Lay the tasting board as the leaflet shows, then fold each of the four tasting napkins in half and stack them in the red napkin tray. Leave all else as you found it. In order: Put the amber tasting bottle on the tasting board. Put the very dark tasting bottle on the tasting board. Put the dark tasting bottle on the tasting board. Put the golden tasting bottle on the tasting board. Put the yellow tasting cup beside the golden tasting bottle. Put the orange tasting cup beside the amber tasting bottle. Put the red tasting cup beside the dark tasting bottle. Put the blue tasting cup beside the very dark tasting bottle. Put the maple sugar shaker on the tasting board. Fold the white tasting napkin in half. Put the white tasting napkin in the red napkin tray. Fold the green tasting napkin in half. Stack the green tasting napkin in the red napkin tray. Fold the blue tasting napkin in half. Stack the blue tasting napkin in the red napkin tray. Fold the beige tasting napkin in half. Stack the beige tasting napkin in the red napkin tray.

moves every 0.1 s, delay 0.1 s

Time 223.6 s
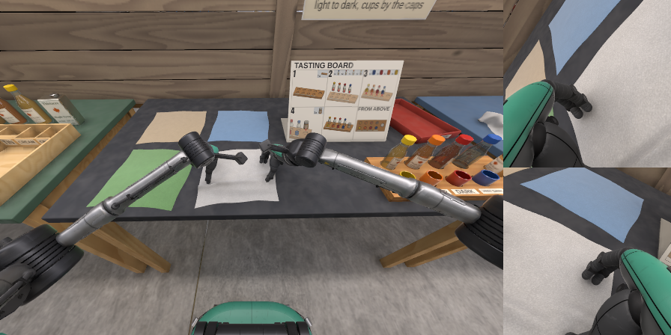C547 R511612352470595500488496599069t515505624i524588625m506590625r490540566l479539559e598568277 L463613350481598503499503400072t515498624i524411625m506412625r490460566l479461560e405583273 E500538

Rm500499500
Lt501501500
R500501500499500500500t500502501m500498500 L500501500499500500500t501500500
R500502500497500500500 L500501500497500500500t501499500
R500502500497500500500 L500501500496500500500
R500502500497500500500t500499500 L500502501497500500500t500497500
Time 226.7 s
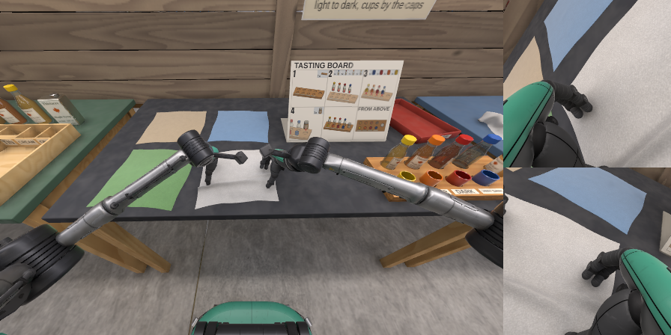C547 R511612345469595498489499599067t515506625i524588625m506587625r490540566l479539559e601568275 L463613348481598499499499400069t515496624i524412626m506412625r490460566l479461560e406583273 E500538

R500489503499499498500 L499489499499499498500t499500500
R499488511500498496500m501502500 L498487499500497494500t500499500i500498499
R498492515501496494500m501504500 L496492498501496492500i500495499
R497497516502496493500 L495497498501496491500i500495500
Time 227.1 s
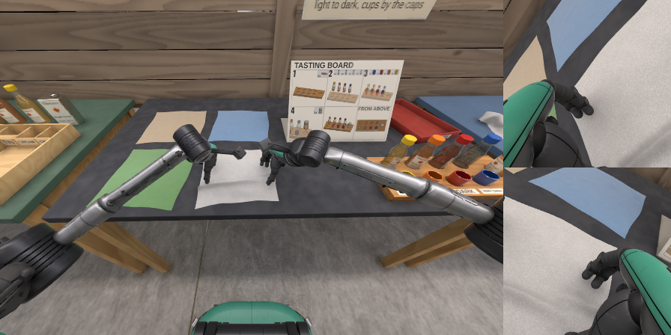C547 R511609347472596496487500599066t515506625i524588625m505585625r490540566l479539559e599566277 L463609348485599498500498400067t515496624i524417626m506412625r490460566l479461560e405583273 E500538

R498499513502497494500 L496499499501497493500
hold
R500500501 L500500499500499499500
L501500499
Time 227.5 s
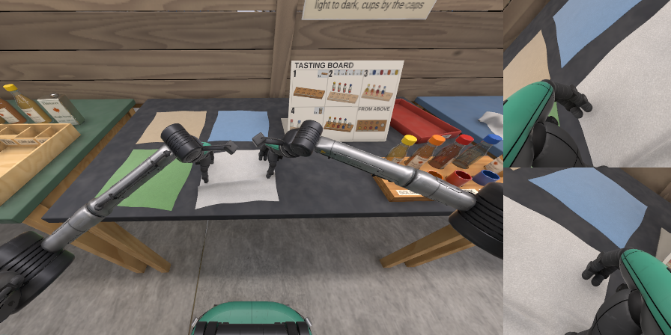C547 R511608352480598497482499598067t515506625i524588625m506588625r490540566l479539559e596565281 L462609347495600499505499400069t515495624i524412626m506412625r490460566l479461560e403583270 E500538

hold
Li500499500
Lt500504501i499495501m500497501r500501505l500500501
Lt500510500i498489500m499491501r499499524l501503512
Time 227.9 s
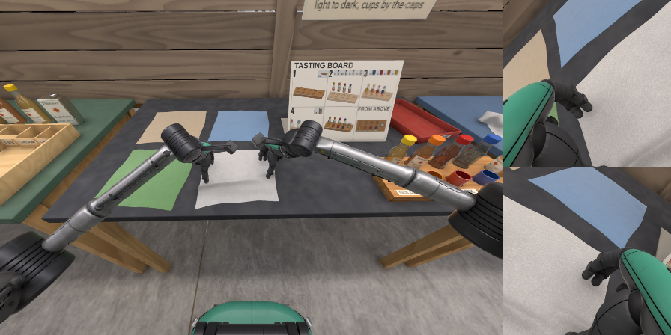C547 R511608352480598497483499598067t515506625i524588625m506588625r490540566l479539559e596565281 L462609347495600498505499400069t515495624i524411626m506412625r490460566l479461560e403584270 E500538

Lt500514499i498489499m498486500r496472550l499491537
Lt500512498i498489498m498486499r496439548l495458546
Li499494499r498441527l492435527
Li500496499r501461504l493450506
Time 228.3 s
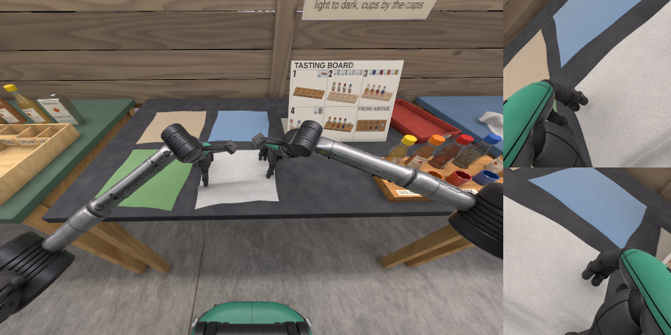C547 R511608352480598497483499598067t515506625i524588625m506588625r490540566l479539559e596565281 L462609347495600498505499400096t515510623i521396625m505396625r486419623l476437607e403584270 E500538

Li500499500r501484498l499476494
Ll501493497
Ll500494497
Rt500498499i500502500m500501500 Ll500497498
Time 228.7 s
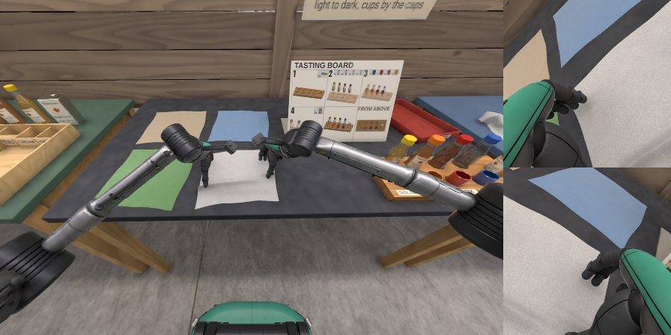C547 R511608352480598497483499598067t515506625i524588625m506588625r490540566l479539559e596565281 L462609347495600498505499400096t515512623i521394624m504394625r487393622l473398604e403584270 E500538

Rt500494500i499507501m500504501r500499506l500500502 Ll500498499
Rt500488500i498511501m499510501r499503529l501497517
Rt500485499i498510500m498515500r497535553l498515542
Rt500489498i498509498m498514499r496558546l493549544
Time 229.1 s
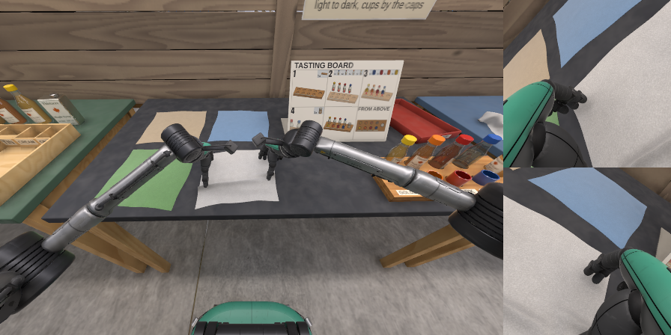C547 R511608352480598497483499598086t515496625i522599626m506595626r490539586l480536571e596565281 L462609347495600498505499400096t515512623i521394624m504394625r487393622l472395602e403584270 E500538

Ri499506498r498554524l492562524
Rr501531503l494546501
Rr501514498l500519495
Rr500510498l501507497
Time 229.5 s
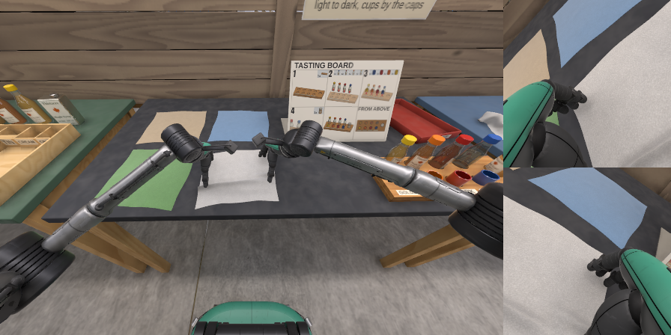C547 R511608352480598497483499598096t515488623i521605624m504606625r487599623l471598605e596565281 L462609347495600498505499400096t515512623i521394624m504394625r487393622l472395602e403584270 E500538

Rl501505498
Rr500503500
hold
hold
Rl499502499
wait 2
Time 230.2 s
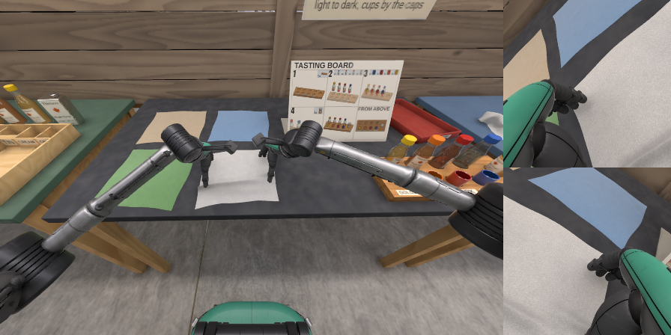C547 R511608352480598497483499598096t515488623i521606624m504606625r487607622l472603603e596565281 L462609347495600498505499400096t515512623i521394624m504394625r487393622l472395602e403584270 E500538

hold
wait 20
R500503500501500500500 L500504500501500500500
R500507500503500501500 L500508499502500500500
R500509499 L500510499
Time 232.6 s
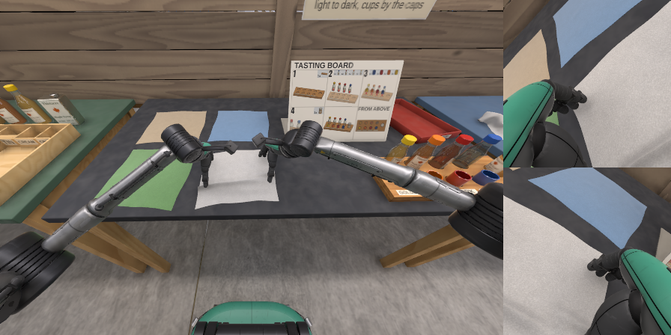C547 R511608352480598498483499598096t515488623i521606624m504607625r487607622l472604602e596565281 L462609347495600499505499400096t515512623i521394624m504394625r487393622l472395602e403584270 E500538

R500509499501500500500 L500509500
R500506500 L500507500
R500504500 L500505500
R500503500 L500503500
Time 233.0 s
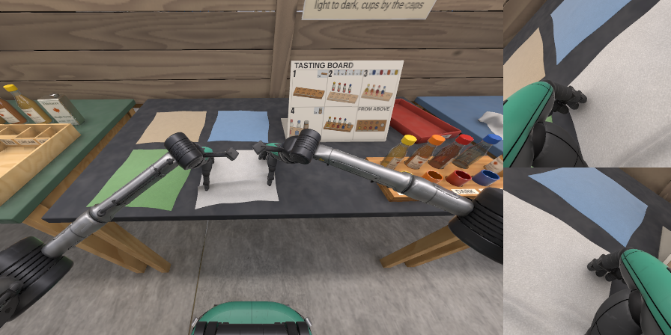C547 R511612352479598500483496598096t515488623i521606624m504607625r487607622l472604602e596567280 L462613347495600500505500400096t515512623i521394624m504394625r487393622l472395602e402585268 E500538

R500503500 L500502500
hold
Lt501499500
hold
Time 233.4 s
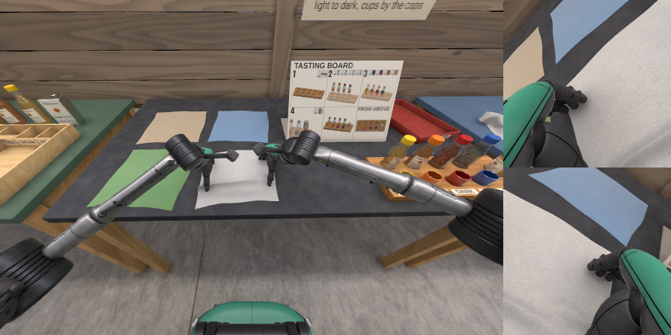C547 R511613352479598500483496598096t515488623i521606624m504607625r487607622l472604602e596567280 L462614347495600500505501400096t515513622i521394624m504394625r487393622l472395602e402585268 E500538

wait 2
Lm500499501
Rm500500501 Lt501499500
Lt501498501
hold
Rt501499499 Lt500500501
Rt500509502i500496501m500495500r500495500l500497502 Lt500489502i500508501m500504500r500505500l500503502
Rt500511502i500495501 Lt499490501i500509501m500505499
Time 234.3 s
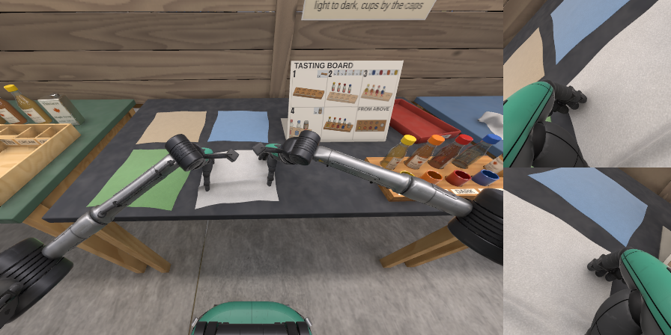C547 R511613352479598501483496598096t515488623i521606624m504606626r487607622l472604602e596567280 L462614347495600501505501400096t516511623i521394624m504394626r487393622l472395602e402585268 E500538

Rt499511502i500495501r500496500l500496502 Lr500505500l500503502
Ri500500499m500495500r500496500l501496502 Lt500492501i500505500m500505500r500505500l500504502
Rt500507501m500495500r500496500 Lt500497500i500506500m500506500r500505500
Ri500504498m500495500r500496500l500499500 Li500506500m500506500r500505500l500503501
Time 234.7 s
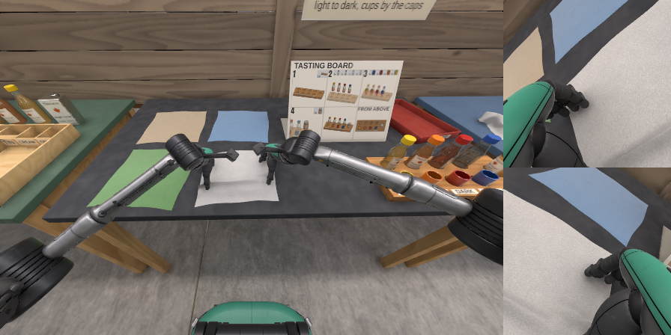C547 R511613352479598500483496598090t515495624i521595627m504604625r488601622l472600605e596567280 L462614347495600500505500400089t515505624i521404625m504398625r487400622l472400604e402585268 E500538

Rt500506500i500504498m500495500r500496500l500498501 Li500506500m500506500r500505500
Ri500504498m500494500r500496500l500499500 Lt500499501i500506501m500506501r500505500l500499500
Rt500507500i500509497r500495500l500497502 Li500507501m500506501r500505500l500503502
Rt499508501m500494501r500495500l500500501 Li500506500m500505500r500505500l500509504
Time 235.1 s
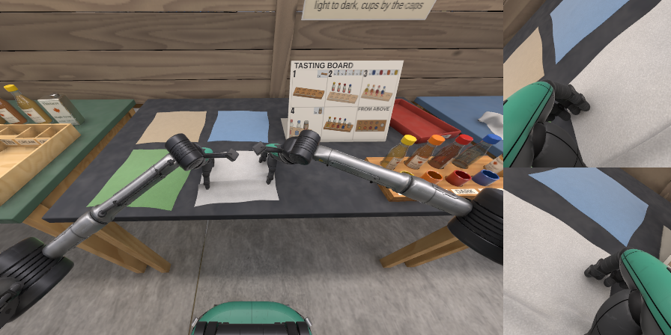C547 R511613352479598500483496598085t516497624i521595627m504599625r488596622l472597606e596567280 L462614347495600500505501400083t515505624i521409625m504405625r488407621l472402605e402585268 E500538

Rt499508501m500494501r500495500l500496502 Li500504500m500505500r500505500l500502501
Rr500495500l500498501 Lt500499500i500504500m500505500r500505500l500503501
Rm500495500r500495500l500496502 Li500505500m500505500r500505500l500505501
Rm500495500r500495500l500495502 Lm500505500r500505500l500503501
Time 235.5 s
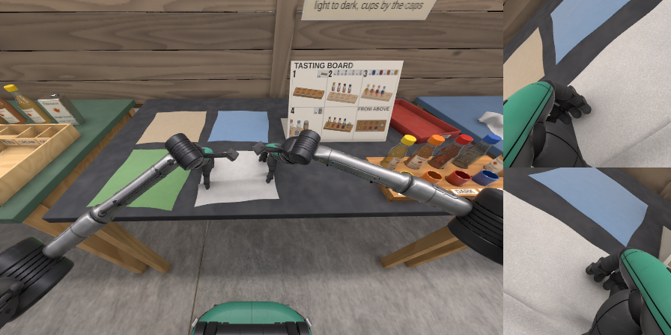C547 R511612352479598500483496598082t515501624i520600626m504596625r488590622l472594608e596567280 L462614347495600500505501400077t515504624i521413625m504411625r488413621l472407608e403585268 E500538

Rr500495500 Lm500505500r500505500l500506501
Rm500495500r500495500l500495501 Lt500499500i500505500m500505500r500505500l500506500
Rt500501500r500495500l500496500 Li500505500m500505500r500505500
Rm500495500r500495500l500497500 Li500505500m500505500r500505500l500504500
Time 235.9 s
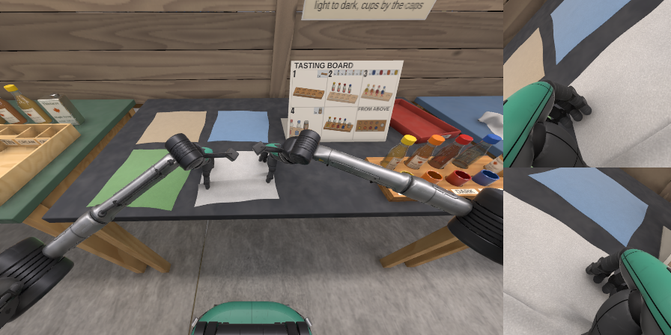C547 R511612352479598500483496598081t515501624i520600626m504593625r488584622l472588610e596567280 L462614347495600501505501400074t515505624i521415625m504416625r488419621l472415610e402585268 E500538

Rm500495500r500495500l500496500 Li500505500m500505500r500505500l500505500
Rm500495500r500495500l500496500 Li500505500m500505500r500505500l500505500
Rm500495500l500496500 Lm500505500r500505500l500505500
Rm500495500r500495500l500496500 Li500505500m500505500r500505500l500505500
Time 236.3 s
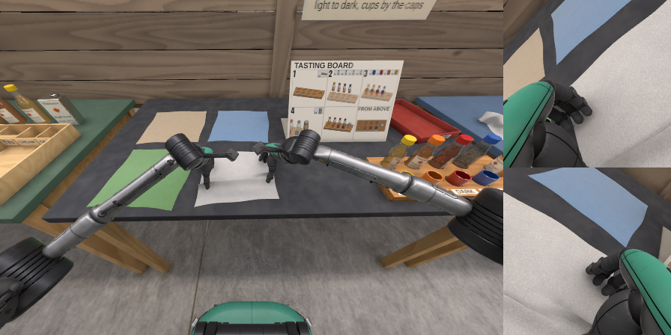C547 R511612353479598500483496598080t515500624i520600626m504590625r488581622l472582610e596567280 L462614347495600501505501400072t515505624i521417625m504420626r488426622l472422609e402585268 E500538

Rm500495500r500495500l500496500 Li500501500m500505500r500505500l501505500
Rm500495500r500495500l500496500 Li500499500m500506500r500505500l501505500
Rm500495500r500495500l500496500 Lr500505500l500505500
Rm500495500r499495500l500496500 Lt500494501i500502500m500502499r500494500l500497500
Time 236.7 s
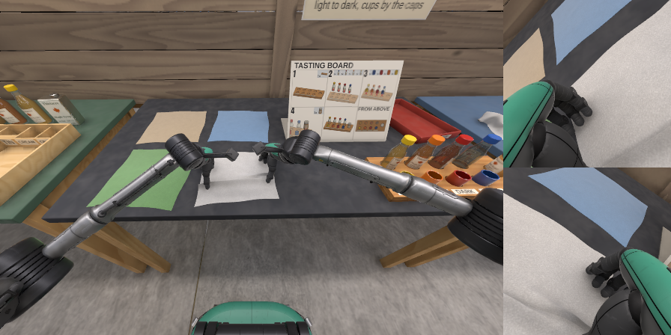C547 R511612353479598501483496598078t515500624i520600626m504586625r488578622l472577609e596567280 L462614347495600501505501400070t515505624i521418625m504423626r488432622l473428609e402585268 E500538

Rm499495500r499495500l500496500 Lt501481502i500509499m500505498
Rm499495500r500494500l500496500 Lt501469500i500515498m500508497
Rm500495500l501495500 Lt502464499i499518498m500508498r500499500
Rm500495500r500494499l501495500 Lt502467497i499513498m500507499r500503500l500502500
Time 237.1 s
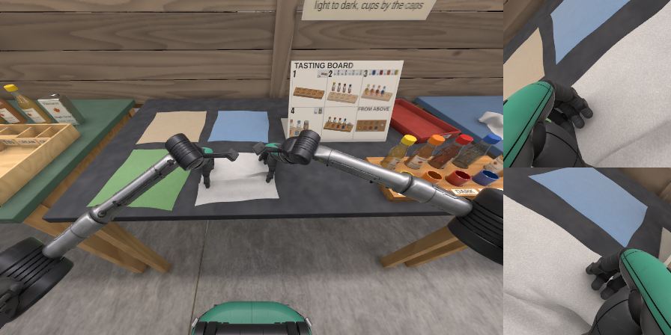C547 R511612353479598501483495598075t515501624i520600626m504582626r487575622l472572610e596567280 L462614347495600500505500400056t514498625i521425625m504428624r488426622l473425609e402585268 E500538

Rm500495500r500494499l500495500 L499504502t503470493i500515497m500513499r500508500l500507500
Rm500494500r500494500l500495500 L499504502501500501500t503473491i500516497m500516499r500512500l500512500
Rr500496500l500495500 Li500513497m500515498r500515500l500515500
Rr500495500l500494500 Lt501489496i500510498m500511499r500514500l500514500
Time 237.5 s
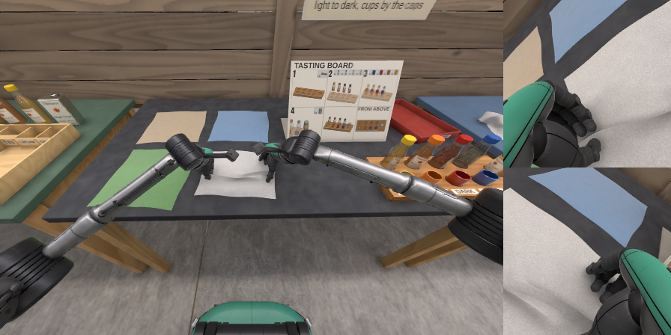C547 R511612353479598501483495598074t515501624i520600626m504579626r488568621l472566610e596567280 L462614347495600500505500400003t516461620i521445622m504443623r488434622l472432609e403585268 E500538

Rm500494500r500495500l500494500 Lt501490496i500510497m501510498r500511500l500511500
R500500500500500500500r500495500l500494500 L500500500t501488496i499512497m501511498r500508500l501508500
Rr500495500l500494500 Lt501486495i499513496m501511497r500506500l501506500
Rm500494499r500495500l500494500 Lt501485494i499514495m501511496
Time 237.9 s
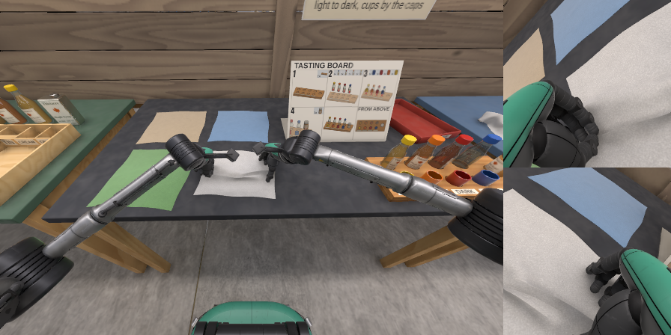C547 R511612353479598501483495598072t515502624i520600626m504576626r488562622l472559610e596567280 L462614347494600501505501400000t516459620i521448623m504450624r487449622l472447610e403585268 E500538

Rm500494499r500495500l500494500 Lt502487494i499513495m500508497
Rm500494500r500495500l501494499 Lt502486494i497514495m500507497
Rm500495500r500494500 Li495512495
Rm500495500r500494500 Lt501484493i494512495
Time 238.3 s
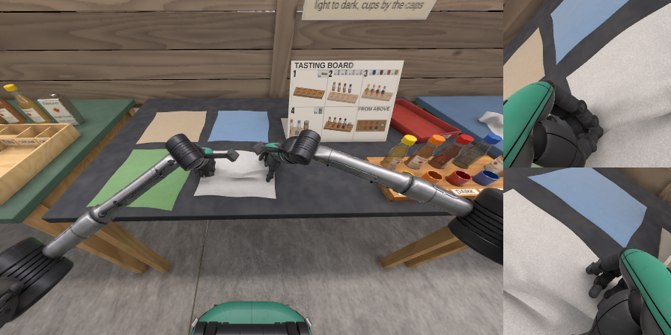C547 R511612353479598501483495598068t515502624i520600626m504569625r488557622l472551609e596567280 L462614347494600501505501400000t517457620i525453624m507456624r488453622l473451610e403585268 E500538

Rm500494500r500494499 Li495513494
Rm500495500r500493499
Rm500495500 Lt502483493
Rm500495500 Li496514494
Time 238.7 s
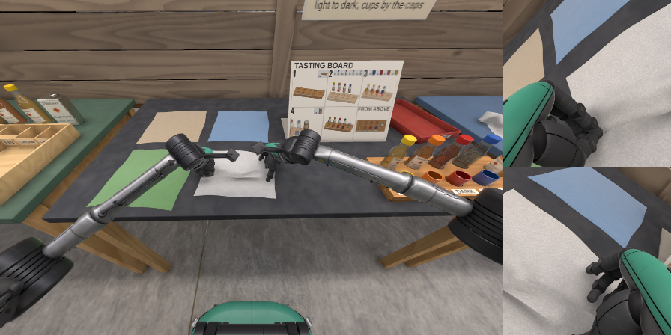C547 R511612353479598501483495598065t515502624i520600626m504562626r487551622l473549609e596567280 L462614347494600501505501400000t516457620i523452624m507456624r488453622l473451610e403585268 E500538

Rm500495500 Li497515493
Rm500495500 Lt502482492
Rm500494500 Lt502481491i498517492
Rm500494499
